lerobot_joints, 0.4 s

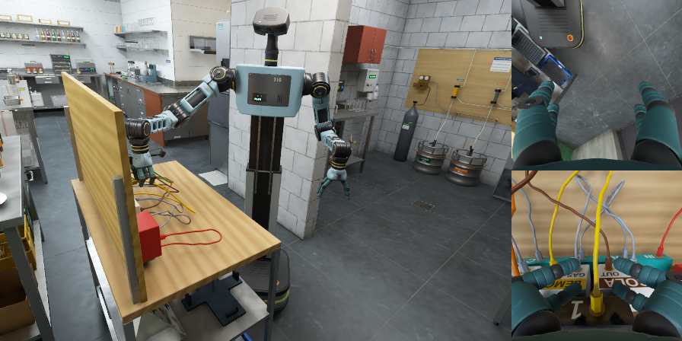R joints 37 40 -17 65 43 -97 -44, 522 -446 1054, -1 0 -100, 76 65 -1, 39, tips 19 -28 112, 19 28 112, -19 28 112, -19 -28 112. L joints -29 14 14 122 19 -95 -94, 272 339 953, 0 0 -100, 0 100 0, 112, tips 19 66 131, 19 -66 131, -19 -66 131, -19 66 131. Torso joints 929. Base. Camera 1453 27 1540, -92 -5 -39, -7 100 5
{"right_j1.pos": 36.5, "right_j2.pos": 40.2, "right_j3.pos": -17.5, "right_j4.pos": 65.2, "right_j5.pos": 42.6, "right_j6.pos": -97.0, "right_j7.pos": -43.9, "right_grip.pos": 35, "right_thumb_x.pos": 18.6, "right_thumb_y.pos": -27.8, "right_thumb_z.pos": 112.0, "right_index_x.pos": 18.6, "right_index_y.pos": 27.7, "right_index_z.pos": 112.2, "right_middle_x.pos": -18.6, "right_middle_y.pos": 27.9, "right_middle_z.pos": 112.2, "right_ring_x.pos": -18.6, "right_ring_y.pos": -28.0, "right_ring_z.pos": 112.2, "left_j1.pos": -29.0, "left_j2.pos": 14.2, "left_j3.pos": 13.6, "left_j4.pos": 121.8, "left_j5.pos": 18.8, "left_j6.pos": -95.2, "left_j7.pos": -93.7, "left_grip.pos": 100, "left_thumb_x.pos": 18.6, "left_thumb_y.pos": 66.0, "left_thumb_z.pos": 131.1, "left_index_x.pos": 18.6, "left_index_y.pos": -66.1, "left_index_z.pos": 131.1, "left_middle_x.pos": -18.6, "left_middle_y.pos": -66.1, "left_middle_z.pos": 131.1, "left_ring_x.pos": -18.6, "left_ring_y.pos": 66.0, "left_ring_z.pos": 131.1, "t1.pos": 928.7, "forward.pos": 0.0, "left.pos": 0.0, "turn_left.pos": 0.0}

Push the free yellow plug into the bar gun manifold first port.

{"right_j1.pos": 29.1, "right_j2.pos": 43.1, "right_j3.pos": -13.8, "right_j4.pos": 81.9, "right_j5.pos": 45.7, "right_j6.pos": -104.0, "right_j7.pos": -35.8, "right_grip.pos": 36, "right_thumb_x.pos": 18.6, "right_thumb_y.pos": -28.4, "right_thumb_z.pos": 112.1, "right_index_x.pos": 18.6, "right_index_y.pos": 28.7, "right_index_z.pos": 112.5, "right_middle_x.pos": -18.6, "right_middle_y.pos": 27.9, "right_middle_z.pos": 112.0, "right_ring_x.pos": -18.6, "right_ring_y.pos": -28.3, "right_ring_z.pos": 112.3, "left_j1.pos": -29.1, "left_j2.pos": 14.2, "left_j3.pos": 13.7, "left_j4.pos": 121.9, "left_j5.pos": 18.8, "left_j6.pos": -95.1, "left_j7.pos": -93.8, "left_grip.pos": 100, "left_thumb_x.pos": 18.6, "left_thumb_y.pos": 66.1, "left_thumb_z.pos": 131.0, "left_index_x.pos": 18.6, "left_index_y.pos": -66.1, "left_index_z.pos": 131.0, "left_middle_x.pos": -18.6, "left_middle_y.pos": -66.1, "left_middle_z.pos": 131.0, "left_ring_x.pos": -18.6, "left_ring_y.pos": 66.1, "left_ring_z.pos": 131.0, "t1.pos": 928.7, "forward.pos": 0.2, "left.pos": -0.2, "turn_left.pos": 0.0}
